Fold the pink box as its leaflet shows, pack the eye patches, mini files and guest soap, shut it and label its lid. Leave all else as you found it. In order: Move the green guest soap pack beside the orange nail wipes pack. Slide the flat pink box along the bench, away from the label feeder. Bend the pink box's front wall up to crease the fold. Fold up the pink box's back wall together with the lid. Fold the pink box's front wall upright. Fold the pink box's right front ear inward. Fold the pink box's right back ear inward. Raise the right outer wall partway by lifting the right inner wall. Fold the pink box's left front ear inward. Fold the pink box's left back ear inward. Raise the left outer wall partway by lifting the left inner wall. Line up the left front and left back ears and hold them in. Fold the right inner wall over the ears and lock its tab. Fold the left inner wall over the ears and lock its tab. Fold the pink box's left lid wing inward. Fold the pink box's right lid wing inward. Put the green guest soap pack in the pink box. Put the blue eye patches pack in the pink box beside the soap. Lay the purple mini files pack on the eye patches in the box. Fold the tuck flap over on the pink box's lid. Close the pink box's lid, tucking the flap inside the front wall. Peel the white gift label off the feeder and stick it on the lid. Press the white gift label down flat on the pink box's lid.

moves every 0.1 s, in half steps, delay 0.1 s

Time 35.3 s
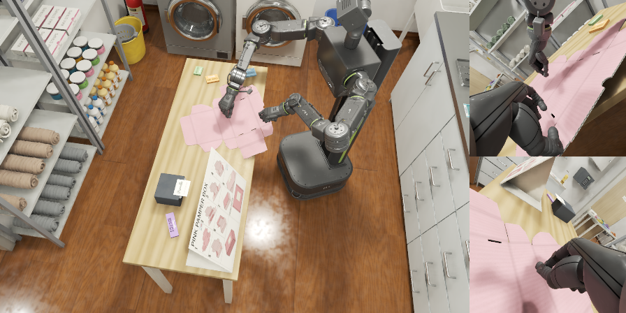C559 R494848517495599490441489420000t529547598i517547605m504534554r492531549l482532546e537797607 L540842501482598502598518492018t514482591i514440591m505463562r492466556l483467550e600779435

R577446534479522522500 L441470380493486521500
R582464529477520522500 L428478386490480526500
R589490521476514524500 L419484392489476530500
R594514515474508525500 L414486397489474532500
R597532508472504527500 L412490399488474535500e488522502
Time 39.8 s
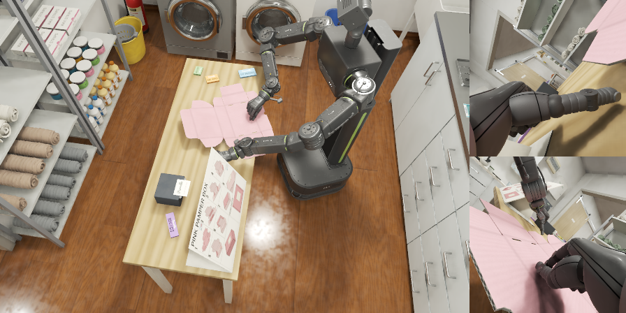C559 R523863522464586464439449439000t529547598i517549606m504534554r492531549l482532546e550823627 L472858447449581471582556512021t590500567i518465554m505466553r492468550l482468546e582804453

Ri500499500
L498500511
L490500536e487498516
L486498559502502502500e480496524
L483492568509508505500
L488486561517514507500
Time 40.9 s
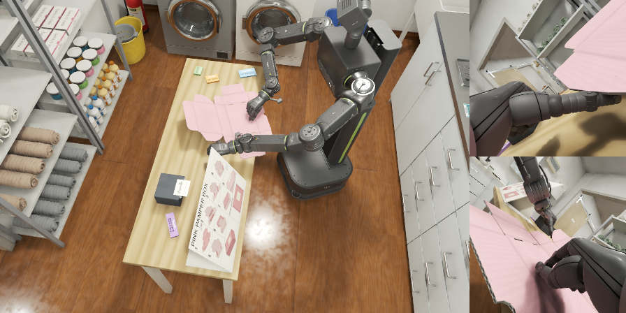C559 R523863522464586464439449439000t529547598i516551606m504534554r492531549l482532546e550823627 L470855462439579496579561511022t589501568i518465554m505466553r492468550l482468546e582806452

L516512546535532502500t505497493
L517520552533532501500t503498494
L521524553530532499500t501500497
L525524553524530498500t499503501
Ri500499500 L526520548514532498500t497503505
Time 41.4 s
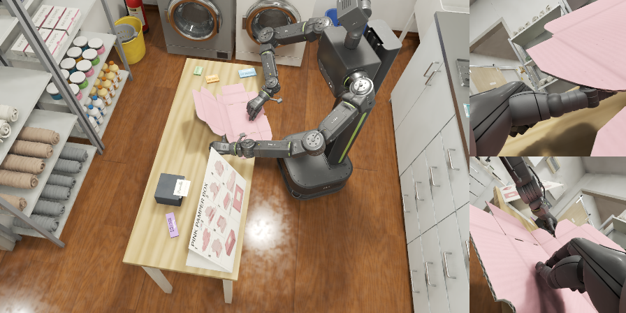C559 R523863522464586464439449439000t529547598i516552607m504534554r492531549l482532546e550823627 L472858473441576527580559507017t591496565i518465554m505466553r492468550l482468546e587817452

L521508543502536498500t496503505
L519498537491540497500t497508501
L517492538484544499500t499518494e486496513
L520486537480544501500t503521486
L527482538478544504500t506514484
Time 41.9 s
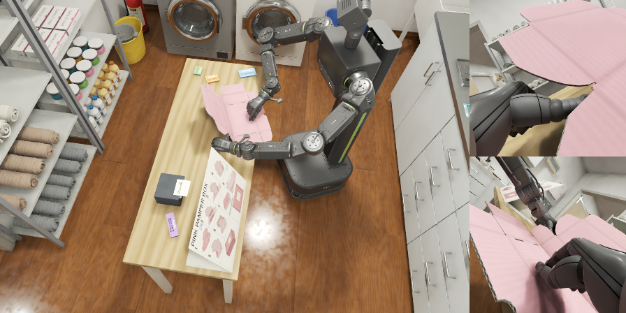C559 R523863522464586464439449439000t529547598i516551607m504534554r492531549l482532546e550823627 L476859481451578540581557487020t584498574i518465554m505466553r492468550l482468546e587821454

L535480539475542508500t503511490
L539482538471538511500t503508491
L541486536471534511500t503501495
L542496531471530509500t504500495
L541508528474526502500t505499493
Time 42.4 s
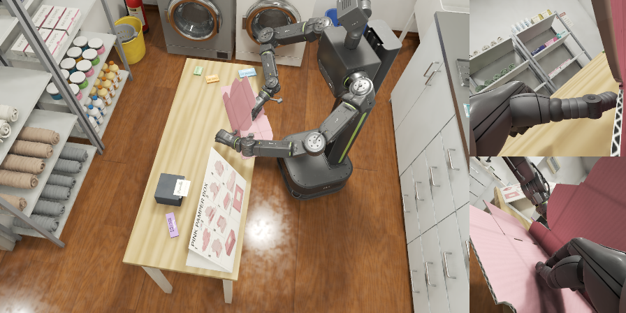C559 R523863522464586464440449439000t529547598i516552607m504534554r492531549l482532546e550824627 L482856488457582537571556457023t588502568i518465554m505466553r492468550l482468546e588818452

L540522522479520495500t506500491
Ri500499500 L527520516t505501490
L505502507498504498500t504503491
L482484499507494505500t502508494
L463476488517484507500t499511499
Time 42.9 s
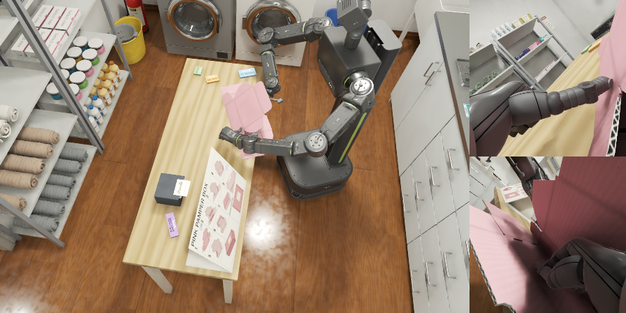C559 R523863522464586464440449439000t529547598i516551607m504534554r492531549l482532546e550824627 L487857491462586534567550445013t594492561i518465554m505466553r492468550l482468546e589815449

L456480477523476502500t497510503
L454492469528472495500
L456502465527470491500
L461510460525466492500t498502501
L469514448521462494500
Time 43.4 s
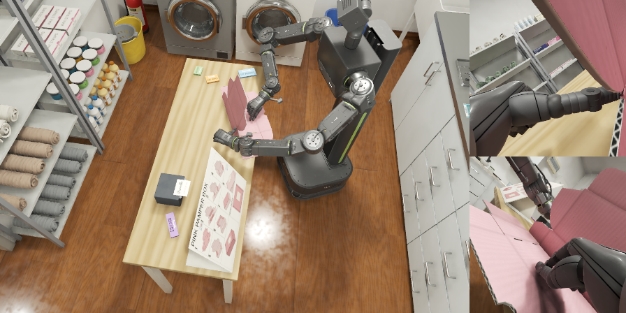C559 R523863522465586464440449439000t529547598i516552607m504534554r492531549l482532546e550824627 L479855487458581541575556465023t591501563i518465554m505466553r492468550l482468546e586817453

L487516425520458499500t498502501
L506508402510462500500t499502501
L527490386496476499500t499503501
L543472383479490495500t499502501
L558456389468502491500t499502501
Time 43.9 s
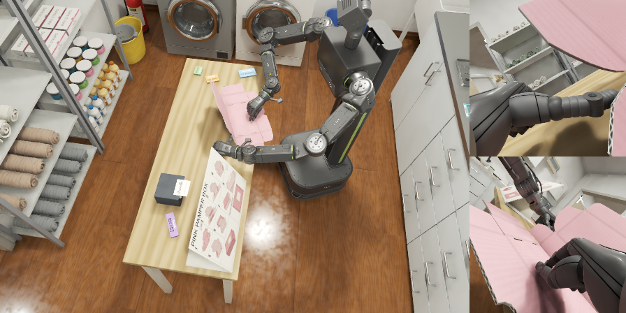C559 R523863522465586464440449439000t529547598i516552607m504534554r492531549l482532546e550824627 L478856470451579536581557487025t589504565i518465554m505466553r492468550l482468546e589819451

Ri500499500 L568454409465504488500
Ri500499500 L578462444471498487500t499501500
Ri500500499 L583472478479490485500
Ri500500499 L586480504487486486500
Ri500499500 L586486514492486487500
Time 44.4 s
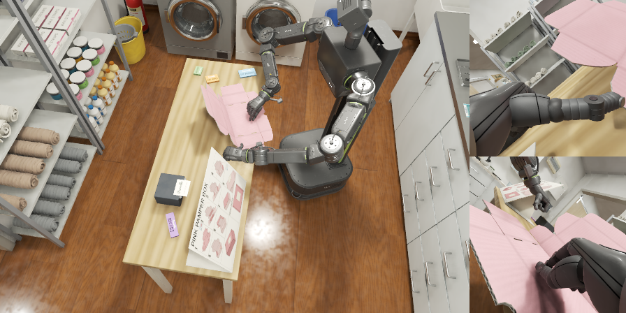C559 R523863522464586464440449439000t529547598i516552607m504534554r492531549l482532546e550824627 L492848456456588519585547478027t587505566i518465554m505466553r492468550l482468546e600802436

Ri500500501 L584488514494484489500
L581488509494484489500e512364508
L582484504492480489500e530404499
L586484506490480488500e550444485
L591486513489480486500e563468477
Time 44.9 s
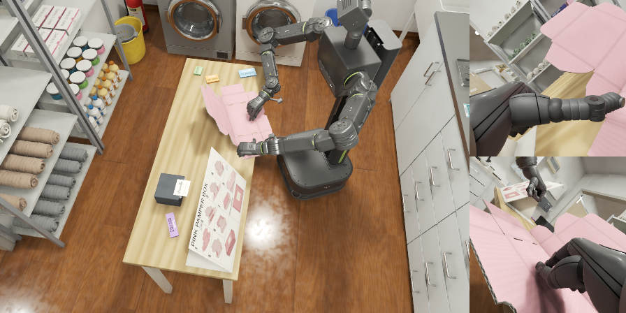C559 R523863522465586464440449439000t529547598i516552607m504534554r492531549l482532546e550824627 L508845459460591510590541486027t587505566i518465554m505466553r492468550l482468546e604774433

L575492514491484485500e552484481
L549496512e533492488
L521500507e511496496
Le502496500
hold
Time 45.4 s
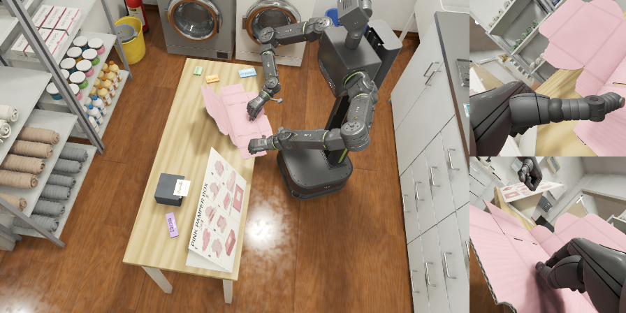C559 R523863522464586464439449439000t529547598i516552607m504534554r492531549l482532546e550823627 L519844460465594503594535493027t587505566i518465554m505466553r492468550l482468546e613771430

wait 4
L498500500
hold
hold
hold
Lt491500513i501497515m500497509r500499504l500499504
Lt471499526i498477538
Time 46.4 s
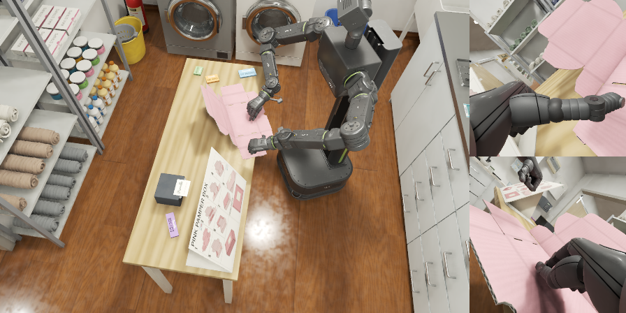C559 R523863522464586464440449439000t529547598i516552607m504534554r492531549l482532546e550823627 L519844460466594503594534493027t587505566i518465554m505466554r492468550l482468546e613770430

Lt452498531i497470545
Lt439501525i495458534
Lt454505511i496464512r500500501
Lt475504503
Lt491502499i499491497
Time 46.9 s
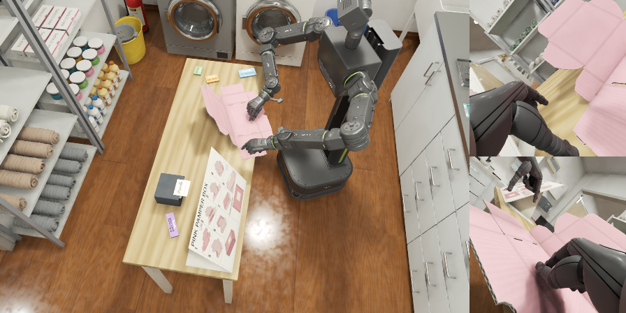C559 R523863522464586464440449439000t529547598i516552607m504534554r492531549l482532546e550823627 L519844460466594503594534493056t518509604i513417606m505464562r492467554l482467550e613770430

Lt497501500r500499501
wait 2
Lr500500501
R494504501504500497500 L506500513500502500500t500492501i500503500
R487480506509500492500 L523502551500504498500t500489498i500509494e502508498
R474464515516498487500 L542504590499508494500t500486492i500510491e501518496
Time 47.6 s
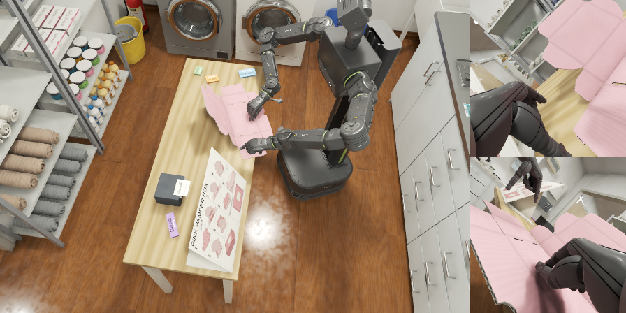C559 R523863522465586464439449439000t529547598i516552607m504534554r492531549l482532546e550823627 L519844461466594503594534493056t513509604i512416605m505464562r492467555l482467550e613770430

R464462524523496480500 L557504620499508492500t500487487i500508488e497530494
R459472531526496475500 L567502633499510492500t501490489i501508490e491540495
R453484536530496473500 L570502636499510492500t501490494i501510495e480548499
R449492537531494470500 L568504637499512492500i500504499e466550506
R447494535531494470500 L563510635499512494500t500489498i501510497m500500499r500499499l500500499e448544517
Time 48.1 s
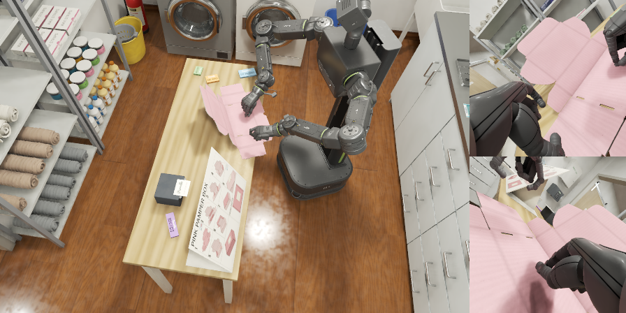C559 R517859527477594477435467431000t529547598i516552607m504534554r492531549l482532546e544810628 L529845482470595504595530487027t514488591i513434592m505463562r492467556l482467550e612776429

R447498533531494470500 L560520636502512500500t500499500i501504499m501500500r500499500l500499500e432542528
R453506532530496473500 L553536635504514510500t500499500m500500501l500500501e421558538
R460516527524496476500 L545550634505514517500i500499501m500500501l500500501e415580549
R475528518515498483500 L541558633506514525500t500497499i501506498m500500499l500500499e411598564
R488532510 L535556622508514525500t500499500i500499500m500500499r500501500l500500499
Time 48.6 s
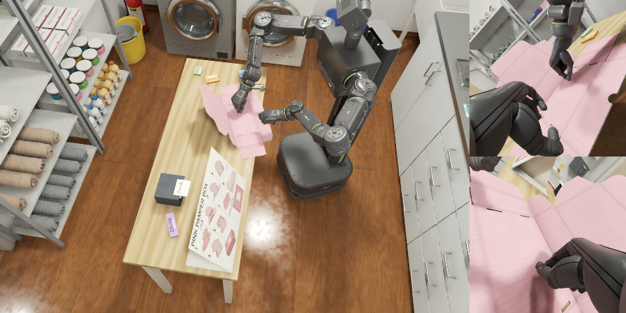C559 R507860534496600496435495425000t529547598i516552607m504534554r492531549l482532546e540797624 L540850508469595506593531480018t514482591i514440591m505464563r492466556l482467550e599786435

R497528505 L525538587t500501500
Ri500501500 Li499497501m500500501
L503508518503502504500t500501500l500500501
hold
hold
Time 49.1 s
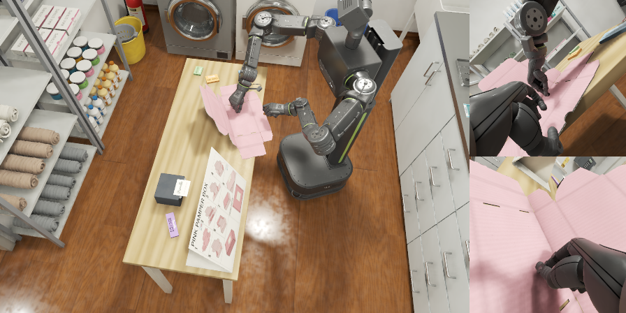C559 R505861534499600498435498424000t529547598i517550607m504534554r492531549l482532546e539796622 L544857524459591511587542476018t514482590i514439591m505464563r492467556l482467550e589799443

R503526508
Ri500502501 L498508502
L496530501
L490550500
L479554495e497526509
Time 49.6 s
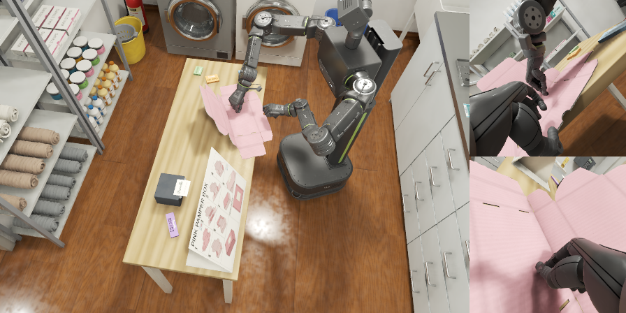C559 R505861534499600498435498424000t529547598i517549607m504534554r492531549l482532546e539796622 L544859524459590512587543476018t514482590i514440591m505464563r492467556l482467550e589800443

L468544493
Ri500501500 L460524491500498498500
L458506489499492494500
L464488492498482486500
L474476492494474479500
